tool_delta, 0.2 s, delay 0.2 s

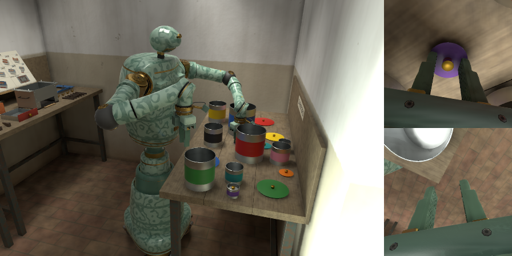R -24 471 961, 1 100 0, 44 0 -90, 33. L 284 697 1443, 0 100 0, -86 0 -51, 31. Base. Camera 1537, 0 39 92, 100 -1 0

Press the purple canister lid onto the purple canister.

R500500500 L500500494500500500469 B500500500
